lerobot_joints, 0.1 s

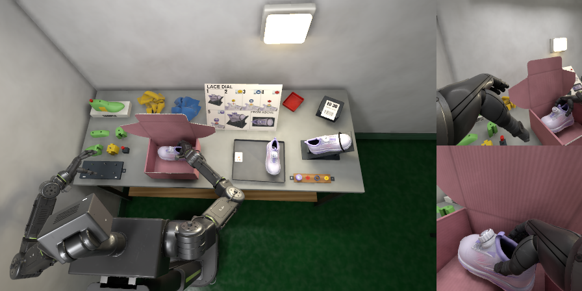R joints 34 29 -63 82 32 -27 64, 547 -28 103, 1 60 -80, 100 3 3, 47, tips 13 7 105, 18 65 105, 3 68 105, -11 68 102, -23 66 91. L joints -42 48 37 131 97 -35 -2, 391 297 342, 32 -64 -70, -91 0 -42, 81, tips 13 10 103, 18 -89 104, 3 -90 105, -10 -90 102, -24 -88 86. Torso joints 880. Base. Camera 64 -358 1389, 37 8 -93, 3 -100 -7
{"right_j1.pos": 34.0, "right_j2.pos": 28.9, "right_j3.pos": -63.1, "right_j4.pos": 81.7, "right_j5.pos": 32.2, "right_j6.pos": -26.7, "right_j7.pos": 64.5, "right_grip.pos": 58, "right_thumb_x.pos": 13.4, "right_thumb_y.pos": 6.7, "right_thumb_z.pos": 104.7, "right_index_x.pos": 17.7, "right_index_y.pos": 64.6, "right_index_z.pos": 105.3, "right_middle_x.pos": 3.0, "right_middle_y.pos": 67.7, "right_middle_z.pos": 105.2, "right_ring_x.pos": -10.9, "right_ring_y.pos": 67.9, "right_ring_z.pos": 101.9, "right_little_x.pos": -23.4, "right_little_y.pos": 66.0, "right_little_z.pos": 91.2, "left_j1.pos": -41.6, "left_j2.pos": 47.6, "left_j3.pos": 36.7, "left_j4.pos": 131.2, "left_j5.pos": 96.8, "left_j6.pos": -35.3, "left_j7.pos": -2.1, "left_grip.pos": 100, "left_thumb_x.pos": 12.7, "left_thumb_y.pos": 10.4, "left_thumb_z.pos": 103.3, "left_index_x.pos": 17.7, "left_index_y.pos": -89.1, "left_index_z.pos": 104.2, "left_middle_x.pos": 3.4, "left_middle_y.pos": -89.6, "left_middle_z.pos": 105.2, "left_ring_x.pos": -10.5, "left_ring_y.pos": -90.1, "left_ring_z.pos": 102.1, "left_little_x.pos": -23.6, "left_little_y.pos": -88.0, "left_little_z.pos": 85.7, "t1.pos": 880.3, "forward.pos": 0.0, "left.pos": 0.0, "turn_left.pos": 0.0}

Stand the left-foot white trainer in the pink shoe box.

{"right_j1.pos": 33.5, "right_j2.pos": 27.1, "right_j3.pos": -63.8, "right_j4.pos": 77.4, "right_j5.pos": 32.2, "right_j6.pos": -23.7, "right_j7.pos": 63.3, "right_grip.pos": 40, "right_thumb_x.pos": 12.3, "right_thumb_y.pos": 38.9, "right_thumb_z.pos": 97.8, "right_index_x.pos": 18.0, "right_index_y.pos": 49.7, "right_index_z.pos": 102.3, "right_middle_x.pos": 3.3, "right_middle_y.pos": 58.0, "right_middle_z.pos": 103.1, "right_ring_x.pos": -10.6, "right_ring_y.pos": 62.4, "right_ring_z.pos": 101.4, "right_little_x.pos": -22.8, "right_little_y.pos": 63.0, "right_little_z.pos": 91.3, "left_j1.pos": -41.6, "left_j2.pos": 47.6, "left_j3.pos": 36.7, "left_j4.pos": 131.2, "left_j5.pos": 96.8, "left_j6.pos": -35.3, "left_j7.pos": -2.2, "left_grip.pos": 100, "left_thumb_x.pos": 12.6, "left_thumb_y.pos": 10.3, "left_thumb_z.pos": 103.3, "left_index_x.pos": 17.8, "left_index_y.pos": -89.0, "left_index_z.pos": 104.3, "left_middle_x.pos": 3.3, "left_middle_y.pos": -89.5, "left_middle_z.pos": 105.3, "left_ring_x.pos": -10.6, "left_ring_y.pos": -90.1, "left_ring_z.pos": 102.1, "left_little_x.pos": -23.6, "left_little_y.pos": -87.9, "left_little_z.pos": 85.7, "t1.pos": 880.4, "forward.pos": 0.0, "left.pos": -0.1, "turn_left.pos": 0.0}
